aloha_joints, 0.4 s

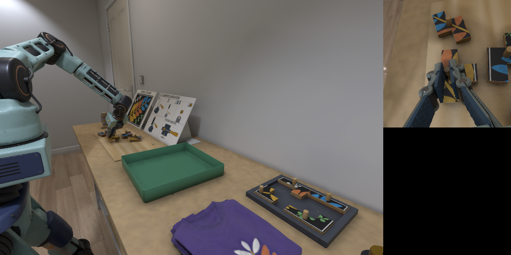R joints -75 68 -48 103 116 73 44, 368 501 54, -13 71 -70, 98 18 0, 11. Torso joints 397. Base. Camera 137 -635 385, 57 78 -27, 81 -59 0
[-1.307, 1.191, -0.830, 1.790, 2.018, 1.283, 0.770, 0.08, 0.397, 0.000, 0.000, 0.000]

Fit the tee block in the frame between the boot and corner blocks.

[-1.342, 1.067, -0.908, 1.954, 2.006, 1.277, 0.797, 0.00, 0.398, 0.000, 0.000, 0.000]
